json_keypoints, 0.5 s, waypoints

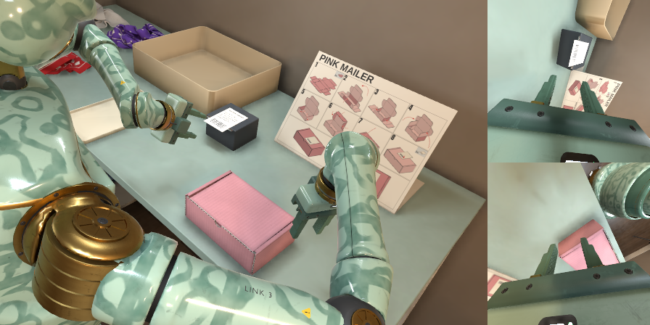R 499 -234 138, -6 18 -98, -95 28 11, 45. L 511 185 141, 83 14 -54, 54 8 84, 47. Base. Camera 9 -545 733, 54 57 -62, 78 -62 10
{"right": {"points": [506.1, -255.1, 255.5, 530.5, -243.0, 134.1, 468.2, -224.7, 141.0]}, "left": {"points": [411.2, 167.5, 205.9, 528.5, 187.2, 169.0, 492.5, 181.8, 112.6]}, "base": [0.0, 0.0, 0.000]}

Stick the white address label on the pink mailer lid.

{"right": {"points": [513.8, -249.0, 267.2, 535.4, -230.8, 148.1, 487.3, -234.3, 148.7]}, "left": {"points": [453.0, 204.9, 141.2, 574.0, 225.7, 120.2, 545.7, 221.4, 59.6]}, "base": [0.0, -0.1, 0.000]}
